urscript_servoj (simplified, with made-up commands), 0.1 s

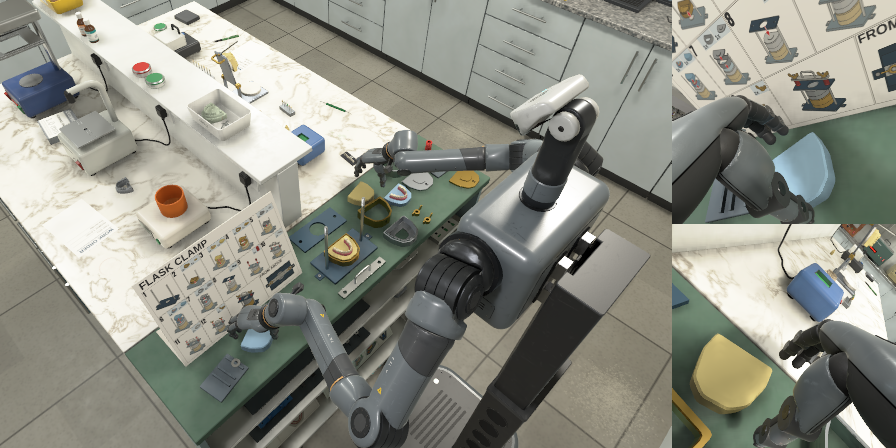R joints 29 41 -48 82 29 -45 37, 645 -218 952, 0 0 -100, 98 18 0, 81, tips 17 -2 124, 28 95 125, 6 96 125, -17 96 121. L joints -15 48 -17 108 5 -56 64, 462 414 952, 1 0 -100, -88 -48 -1, 81, tips 16 3 124, 28 -95 125, 6 -95 125, -17 -95 121. Torso joints 868. Base. Camera -144 700 2180, 46 -44 -78, -69 -72 0
right: servoj([0.5054, 0.7147, -0.8380, 1.4242, 0.5003, -0.7778, 0.6414])
right: rq_move(40)
right: set_thumb([0.017, -0.002, 0.124])
right: set_index([0.028, 0.095, 0.125])
right: set_middle([0.006, 0.096, 0.125])
right: set_ring([-0.017, 0.096, 0.121])
left: servoj([-0.2698, 0.8373, -0.2983, 1.8904, 0.0907, -0.9708, 1.1225])
left: rq_move(39)
left: set_thumb([0.016, 0.003, 0.124])
left: set_index([0.028, -0.095, 0.125])
left: set_middle([0.006, -0.095, 0.125])
left: set_ring([-0.017, -0.095, 0.121])
set_torso([0.868])
set_base([0.000, 0.000, 0.0000])

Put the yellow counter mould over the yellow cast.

right: servoj([0.5054, 0.7102, -0.8387, 1.4247, 0.4947, -0.7807, 0.6455])
right: rq_move(41)
right: set_index([0.028, 0.096, 0.125])
right: set_middle([0.006, 0.095, 0.125])
right: set_ring([-0.017, 0.095, 0.121])
left: set_thumb([0.017, 0.002, 0.124])
left: set_middle([0.006, -0.096, 0.125])
set_base([0.000, 0.000, -0.0001])
